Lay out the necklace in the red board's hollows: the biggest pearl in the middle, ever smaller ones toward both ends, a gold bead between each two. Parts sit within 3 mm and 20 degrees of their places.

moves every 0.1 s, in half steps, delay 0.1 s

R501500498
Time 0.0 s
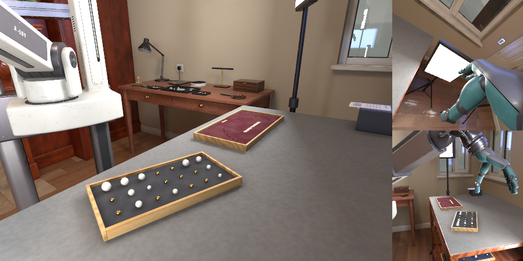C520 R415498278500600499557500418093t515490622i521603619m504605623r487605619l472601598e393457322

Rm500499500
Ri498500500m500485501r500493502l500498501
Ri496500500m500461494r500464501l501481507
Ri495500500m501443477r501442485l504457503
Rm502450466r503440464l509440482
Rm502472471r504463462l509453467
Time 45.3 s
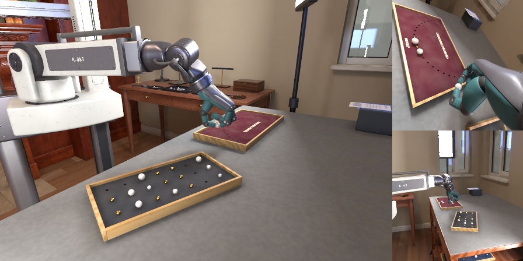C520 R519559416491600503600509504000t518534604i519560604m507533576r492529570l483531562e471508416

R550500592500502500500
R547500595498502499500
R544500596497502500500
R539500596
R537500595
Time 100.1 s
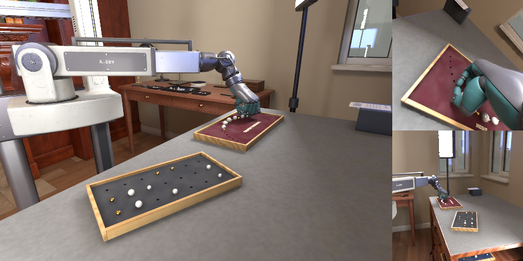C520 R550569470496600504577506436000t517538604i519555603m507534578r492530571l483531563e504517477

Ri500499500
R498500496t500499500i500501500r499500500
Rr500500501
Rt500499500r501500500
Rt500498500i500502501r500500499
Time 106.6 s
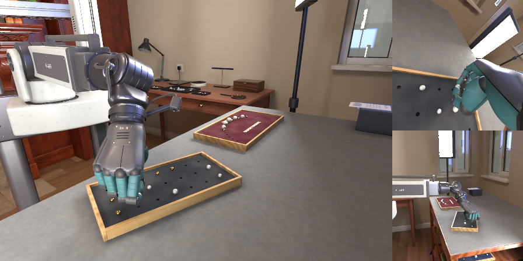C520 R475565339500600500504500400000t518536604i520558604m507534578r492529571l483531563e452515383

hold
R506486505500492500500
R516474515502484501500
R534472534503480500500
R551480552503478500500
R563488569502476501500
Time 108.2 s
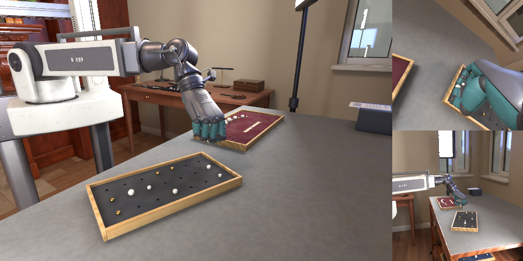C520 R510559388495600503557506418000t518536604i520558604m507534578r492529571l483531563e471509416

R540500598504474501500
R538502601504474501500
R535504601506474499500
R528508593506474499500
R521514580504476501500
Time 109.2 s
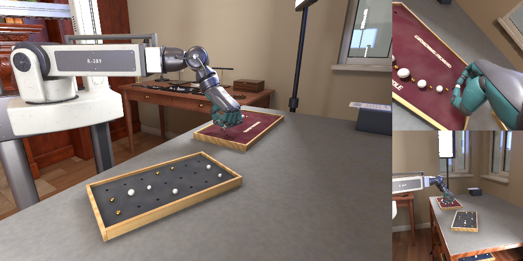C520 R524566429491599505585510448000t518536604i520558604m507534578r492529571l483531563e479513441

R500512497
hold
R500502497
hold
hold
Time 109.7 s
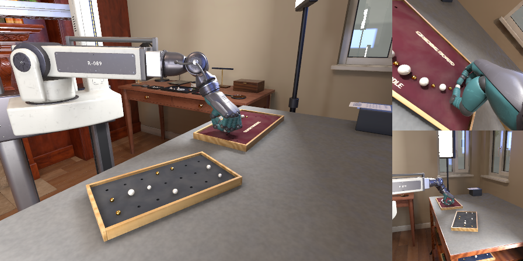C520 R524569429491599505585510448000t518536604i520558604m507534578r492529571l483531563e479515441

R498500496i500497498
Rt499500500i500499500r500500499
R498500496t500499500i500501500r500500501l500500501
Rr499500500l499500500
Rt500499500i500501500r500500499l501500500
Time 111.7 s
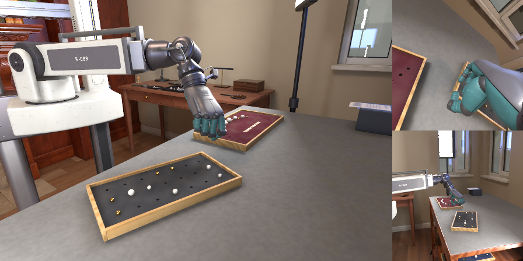C520 R508559392491600504550508414010t518527604i518568605m507536587r491531578l482533570e472508421

R441502413496532502500
R439502416496532502500
R437500418495530503500
R433500420495530503500
R429500422495532503500
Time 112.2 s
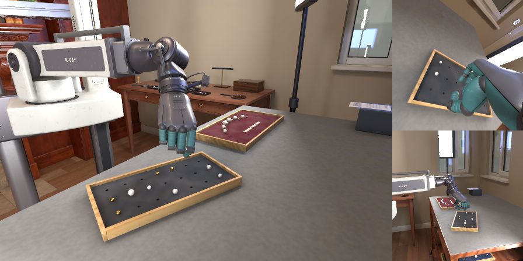C520 R492559370491600503524506403010t518527604i518568605m507536587r491531578l482533570e465508407

R425504424495532503500
R424506425495532503500
R431512433496530502500
R441516446496528502500
R458522462496524502500
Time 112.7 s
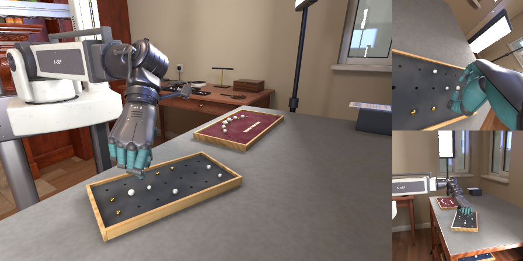C520 R474561352491600503496502400010t518527604i518568605m507536587r491531578l482533570e457510394

R478522480496520502500
R492516491496512502500
hold
hold
hold
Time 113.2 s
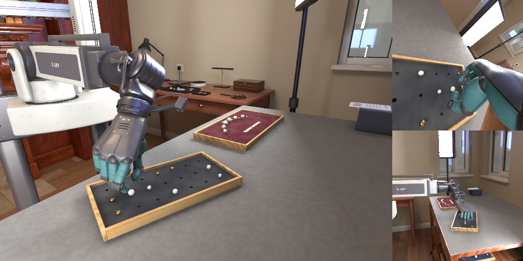C520 R470564348490599501484500401010t518527604i518568605m507536587r491531578l482533570e456514390

R500512497t499503500i500497500
R500524497t499505500i500495500
R498526499t500505500
R498522499i501495499
R500512497i501495499
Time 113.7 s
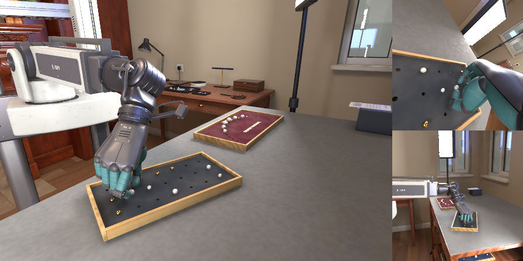C520 R469569348490599501484500401003t517531604i518563605m507536587r491531578l482533570e456517391

R500506497t500502500i501495499
Rt500502500i501496499
Rt500503500i501496499
Rt500501500i499500500
Rt500501499i500498499m500500498r500499498l501499499
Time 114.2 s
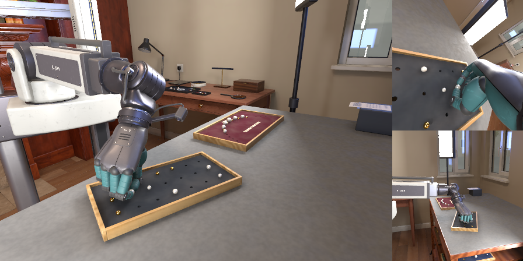C520 R469570348490599501484499401000t518534604i519558604m507536587r491531578l482533570e456518390

Rm500498496r500499496l501499497
Rt500502499i500497499m500498496l501499496
R500496497m500498496r500499496l501499496
R498492499m500499496r500499496l501500497
R498486499
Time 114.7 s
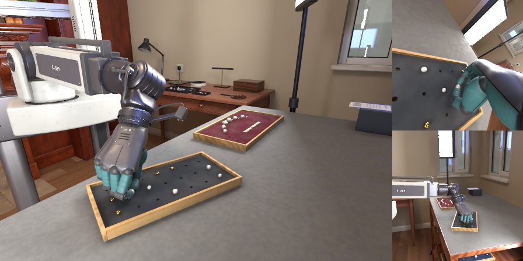C520 R469569348490599501484500401000t518535604i519558603m507534582r491530574l482531565e456518390

R501482498m500500497r500500497l501500499
R501482498
R500486497
R498492499
hold
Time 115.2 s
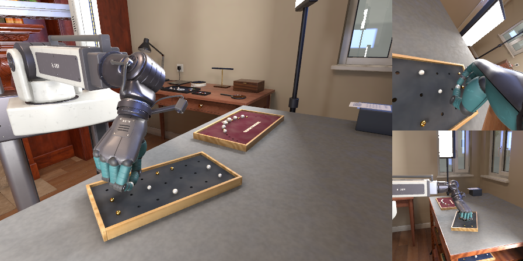C520 R470565348490599501484500401000t517535604i519558604m507534579r492530572l483531563e456515390

R500500497
hold
R501498498
R505488507502494501500
R515476517503488500500
R531474535501484498500
R548480555501482498500
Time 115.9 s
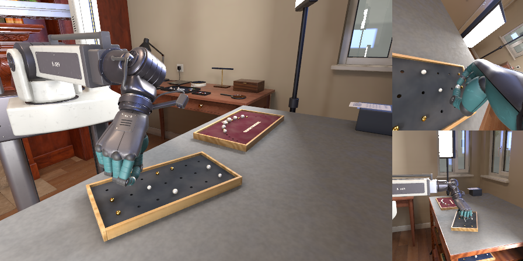C520 R471562350490599502488500401000t517535604i519558604m507534579r492530572l483531563e456512392

R560488572501478498500
R567494580504476498500
R569500584504478498500
R570502585504478498500
R567500586502476497500
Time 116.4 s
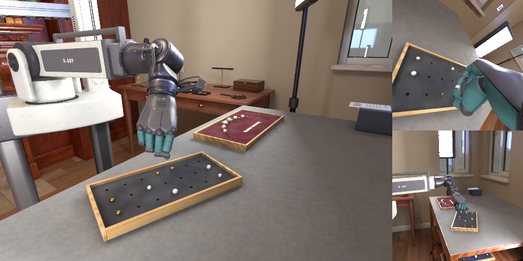C520 R487559369490600501507501400000t517535604i519558604m507534579r492530572l483531563e464509407

R567500586502476497500
R566500587504478498500
R567502586504478498500
R565502586505476497500
R565502586505476497500m500500499r500500498
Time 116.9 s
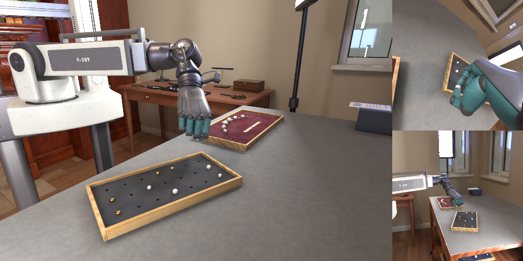C520 R504559392491600500527502404000t517535604i519558604m507534579r492530572l483531563e474509424

R563500588504476498500
R563500588504476498500
R563500588504478498500
R562500587504478498500
R561500588502476497500
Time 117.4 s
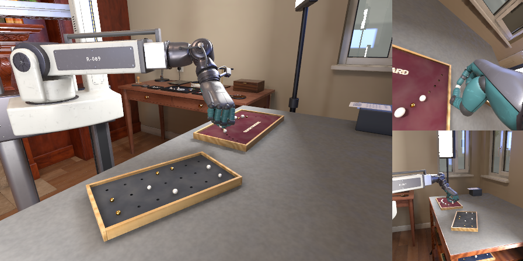C520 R521559416492600501547504412000t517535604i519558604m507534578r492530571l483531563e484509441

R558500588504476495500
R558500588504478498500
R559500587504478498500
R559500590504476498500
R557502590504476498500
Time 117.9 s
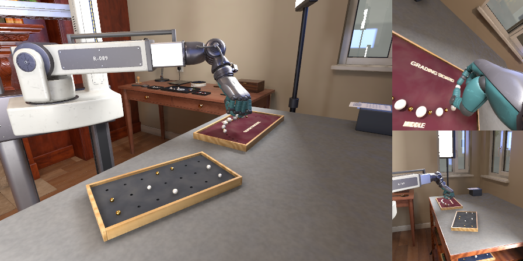C520 R536559440494600501564505423000t517535604i519558604m507534578r492530571l483531563e494508457

R555502589504476498500
R553502588504478498500
R548506578502478497500
R541514565504480495500
R528524545504482498500
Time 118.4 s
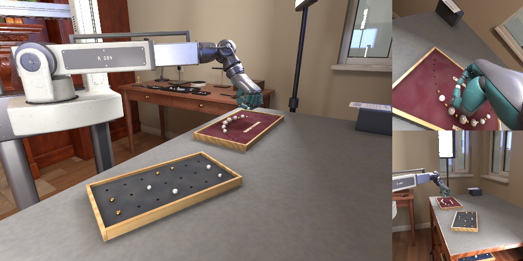C520 R550560463494600501579505438000t517535604i519558604m507534578r492530571l483531563e504509472

R517530526504484498500
R509530512
R502526501501496498500
R500520497
R498512496
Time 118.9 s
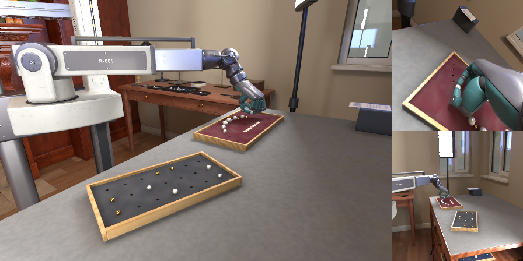C520 R555567471496600502585505448000t517535604i519558604m507534578r492530571l483531563e507515476

R500506497
hold
hold
hold
R498500496t500500499i500498499r500500499
R497500495t500499500i500501500r500500501
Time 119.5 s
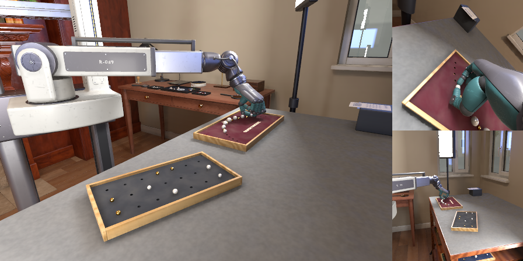C520 R555569471496600503585505448000t517535604i519558604m507534578r492530571l483531563e507517476

Rr499500500
Rt500499500r500500499
Rt500499500i500501500r500500499
Rt500498500
Rt500499500
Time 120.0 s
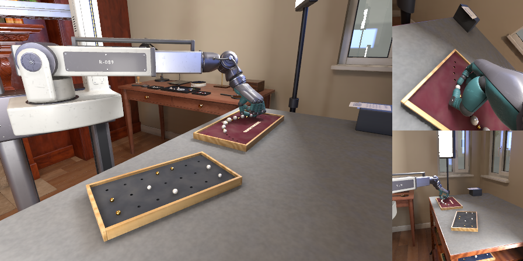C520 R555569470496600503585505448000t517534604i519559604m507534578r492530572l483531563e506517475

R500490497t500496500i499505501m500501503r500500502l500500502
R500476497i499506501m500501505r500501503
R494464485500496500500t500498500m500501506l500500502
R487456467500490500500m499501505r499501503l500501502
R478462440500486500500m499501503r499501503l500501502
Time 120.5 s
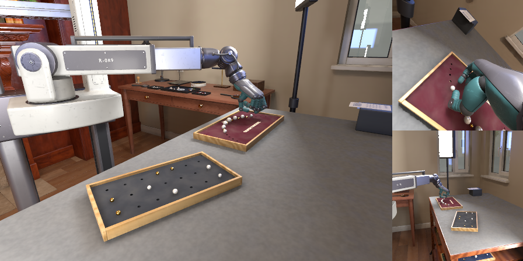C520 R554564469496600502586505450006t518530604i518565605m507535583r492531575l483531565e506513475

R467476416502484501500m500501502l500501502
R458490404502484501500m500501502l500501502
R454496400500484500500r500500501l500501502
R452500402500484500500l500501502
R450500402500482500500
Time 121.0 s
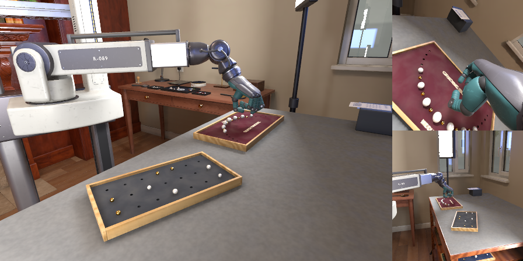C520 R544560447495600502593505463006t518530604i518566605m506536587r491531578l482532568e496509455

R447500402500482500500
R444498403500484500500l500500501
R443498404500484500500
R440500405500484500500l500500501
R437500405500484500500l500500501
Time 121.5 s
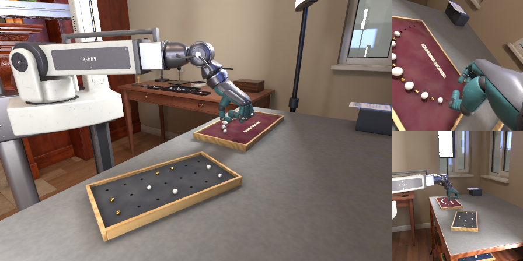C520 R530559422495600501597505478006t518530604i518566605m506536587r491531578l482533569e482509431

R434500405499484502500
R430500407499482502500
R428500408500482500500
R425500408500484500500
R423500410500484503500
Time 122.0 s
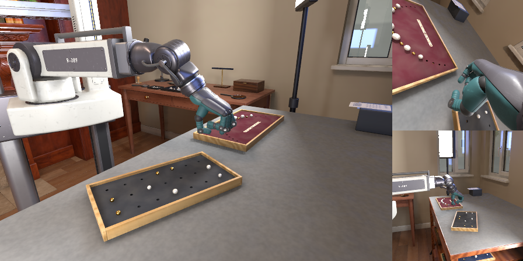C520 R512559397496600500600504493006t518530604i518566605m506536587r491531578l482532570e466509409

R435500424500486503500
R449502442499488502500
R457502454499492502500
R459502455500492500500
R455508450500490500500
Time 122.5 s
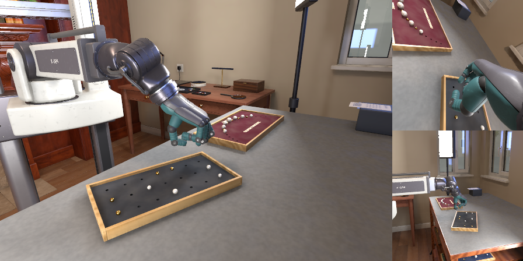C520 R497560381495600500600505504006t518530604i518566605m506536587r491531578l482532570e454509393

R449514448500488500500
R459518458500488503500
R476520476500490503500
R490516487500494500500
hold
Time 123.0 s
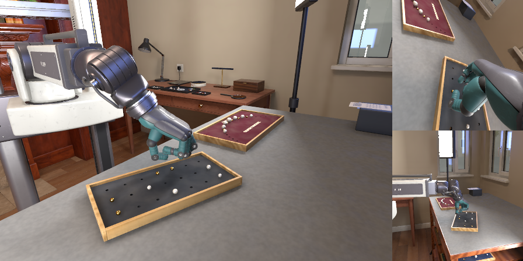C520 R488564371495600499599505514006t518530604i518566605m506536587r491531578l482532570e447512382

hold
hold
R500510500t500503500i500497500
R500522500t500505500i501495500
R498524499i501495499
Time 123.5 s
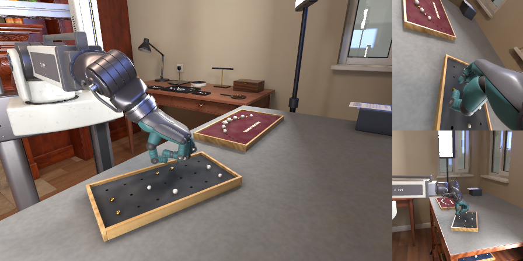C520 R488566371495600499599505514004t518531604i518564605m506536587r491531578l482532570e446513381

R500520497t500503500i501495499
R500514497i500495499
Rt500502500i500495499
R498502499t500502500i501495499
Rt500503500i501496499
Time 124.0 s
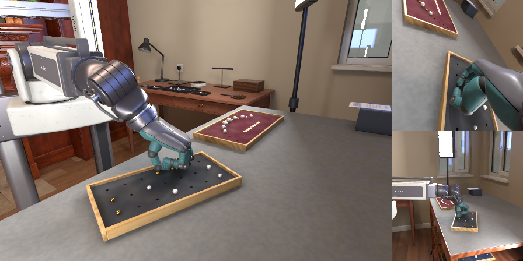C520 R488570371495600499599505514000t518536604i519556604m506536587r491531578l482532570e446517381

R500502497t500504500
Rt500501499
R500500497t500501498i500497498m500499498r500499497l501500499
R500498497m500498496r500499496l501499497
Rt500502499m500498496l501499496
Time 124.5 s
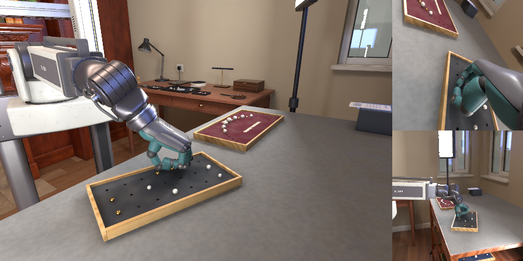C520 R488570371495600499599505514000t518538604i520554603m506536586r491531578l482532569e446517381

R500496497m500498496r500499496l501499496
R501492498m500499496r500499496
R500486500r500499496
R498480499
R498478499m500500498r500500497l501500500
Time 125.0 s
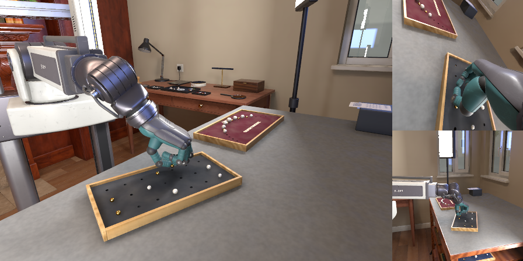C520 R488567371495600499599505514000t518538604i520554603m506534580r491530573l483531564e446516381

R500486497
hold
hold
hold
R505486507500498500500
R514474518
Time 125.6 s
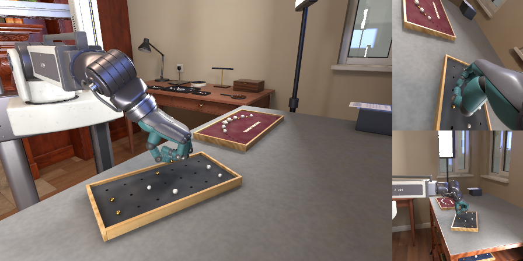C520 R488565371495600499599505514000t518538604i520554603m507534579r491530572l483531563e446513381

R529474541500498500500
R543482559500498500500
R553490572500496500500
R556496577
R558498581
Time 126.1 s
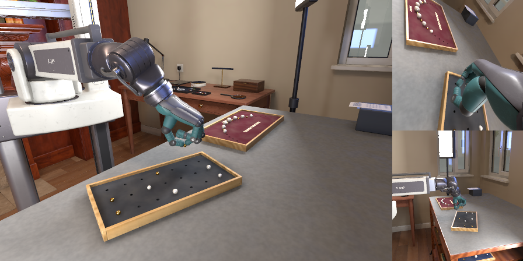C520 R496560383495600498598505517000t518538604i520554603m507534578r491530572l483531563e453509391

R558500581503498500500
R558500581503496500500
R557500580
R558500581501498498500
R558504578501498498500
